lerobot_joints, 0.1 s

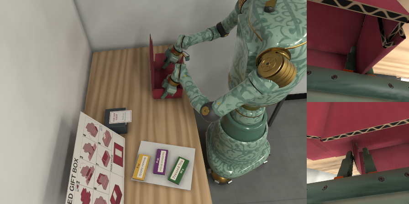R joints 19 31 -31 109 39 -87 60, 502 -223 43, 58 2 -82, -5 100 -1, 23. L joints 47 9 -70 86 46 -103 101, 501 12 24, 48 4 -88, -4 100 2, 9. Torso joints 357. Base. Camera 414 914 1099, 10 -62 -78, -99 -6 -8
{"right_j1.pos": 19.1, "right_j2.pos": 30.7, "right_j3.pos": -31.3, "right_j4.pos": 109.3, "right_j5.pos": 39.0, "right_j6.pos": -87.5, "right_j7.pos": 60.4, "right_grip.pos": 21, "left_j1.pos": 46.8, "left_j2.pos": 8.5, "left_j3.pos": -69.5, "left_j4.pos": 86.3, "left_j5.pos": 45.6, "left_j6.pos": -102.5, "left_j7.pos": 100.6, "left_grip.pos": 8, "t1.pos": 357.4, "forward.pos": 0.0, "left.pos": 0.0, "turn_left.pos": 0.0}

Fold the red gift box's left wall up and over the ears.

{"right_j1.pos": 19.6, "right_j2.pos": 30.9, "right_j3.pos": -30.9, "right_j4.pos": 110.4, "right_j5.pos": 41.0, "right_j6.pos": -89.8, "right_j7.pos": 60.5, "right_grip.pos": 24, "left_j1.pos": 46.7, "left_j2.pos": 7.8, "left_j3.pos": -70.5, "left_j4.pos": 85.7, "left_j5.pos": 43.9, "left_j6.pos": -103.5, "left_j7.pos": 101.3, "left_grip.pos": 0, "t1.pos": 357.2, "forward.pos": 0.0, "left.pos": 0.0, "turn_left.pos": 0.0}
